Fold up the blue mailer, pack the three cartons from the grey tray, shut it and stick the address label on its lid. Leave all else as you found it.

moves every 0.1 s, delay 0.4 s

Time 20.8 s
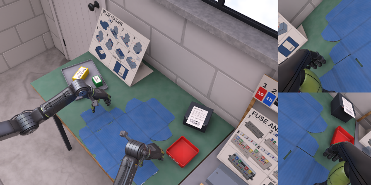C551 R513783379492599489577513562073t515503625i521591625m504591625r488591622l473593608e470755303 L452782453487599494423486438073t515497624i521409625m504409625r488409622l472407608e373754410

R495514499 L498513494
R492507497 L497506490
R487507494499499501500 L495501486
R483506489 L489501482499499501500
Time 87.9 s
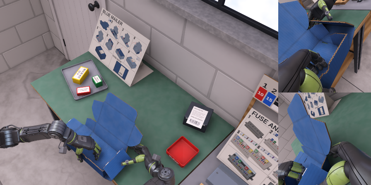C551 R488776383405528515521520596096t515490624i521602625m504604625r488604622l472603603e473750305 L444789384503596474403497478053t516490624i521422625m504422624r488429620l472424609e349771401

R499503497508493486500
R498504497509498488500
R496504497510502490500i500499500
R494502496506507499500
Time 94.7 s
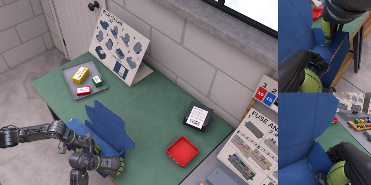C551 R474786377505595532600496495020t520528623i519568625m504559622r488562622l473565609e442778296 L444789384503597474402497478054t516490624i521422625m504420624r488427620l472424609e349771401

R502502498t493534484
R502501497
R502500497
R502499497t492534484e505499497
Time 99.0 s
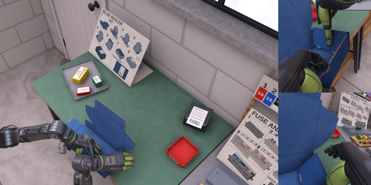C551 R480779377512594533598484511096t516487623i521603625m504603625r487603622l473600604e449776292 L444789384503596474402497478053t516490624i521422625m504421624r488428620l472424609e349771401

R507502505508493512500t498505501
R504501503505496507500t498506501
Rt499506501
hold
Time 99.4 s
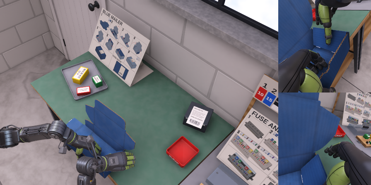C551 R481779379501592539598491518096t515488622i521603625m504604625r487604622l473601604e450776290 L444789384503596474402497478053t516490624i521422625m504421624r488428620l472424609e349771401

R501500500500500500500
hold
R501500500501499501500
R499500501505496504500
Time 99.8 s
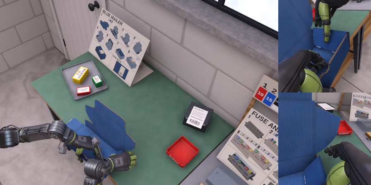C551 R481780380491589544597499523096t515492623i521603625m504604625r487604622l473601604e451775288 L444789384503597474403497478053t516490624i521422625m504421624r488428620l472424609e349771401

R497500501508492507500t498502500
R496499501510490508500
R496500502511490509500
R496500502511490509500
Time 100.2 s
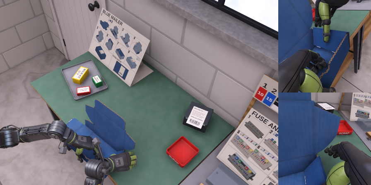C551 R481780381489588545597500524096t516493624i521603625m504604626r487604622l473601604e451775288 L444789384503596474402497478053t516490624i521422625m504421624r488428620l472424609e349771401

R496500502511490509500
R497500501510491510500
R497500501510491510500
R497500502511491510500
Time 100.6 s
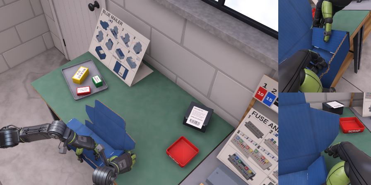C551 R480780382474580554593507536094t516495624i521603625m504604626r487604622l473601604e451777282 L444789384503597474403497478053t516490624i521422625m504421624r488428620l472424609e349771401

R497499502511491510500
R498498502511492510500
R497499502511492510500t499500500
R496498501511493510500
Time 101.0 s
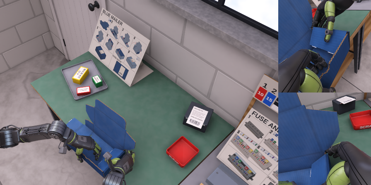C551 R477779383455566560586513550094t515495624i521603625m504604626r487604622l473601604e451777278 L444789384503597474403497478053t516490624i521422625m504421624r488428620l472424609e349771401

R495498500511494510500t499500500
R494498497511497511500i502497501
R494498495511500511500
R494500496509501506500i502496502
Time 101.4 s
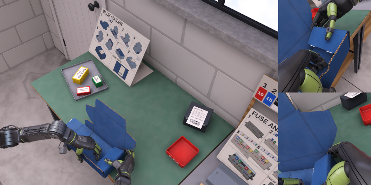C551 R476778383437545564576517563095t516495624i520605624m504604626r487604622l473601604e451777275 L445789384503597474403497478053t516490624i521422625m504422624r488428620l472424609e349771401

R496502498506501500500t500498501
R496503499503501499500t500496500i501495502
Rt499497499i500494502
Rt499498499i500494502
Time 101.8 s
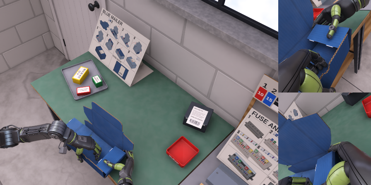C551 R475777382431524568572518567095t515495624i521606624m504604626r487604622l473601604e447779274 L445789384503597474403497478053t516490624i521422625m504422624r488428620l472424609e349771401

R496501500t498500499
Rt498501500i499494502
R496502499501500498500i499493502
R495503499502501497500t498502501
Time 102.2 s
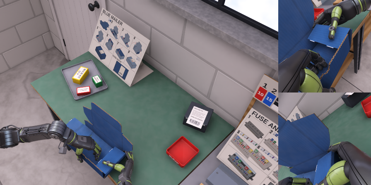C551 R475777381432522570573515567096t516489623i522605624m504604626r487604622l473601604e444780273 L444789384503596474402497478053t516490624i521422625m504422624r488428620l472424609e349771401

R494503500501504498500i499493502
R493502501500507499500t496502501
R493502501500508499500
R493502501500509499500t496501500
R492502502499509500500t496500500i499495502
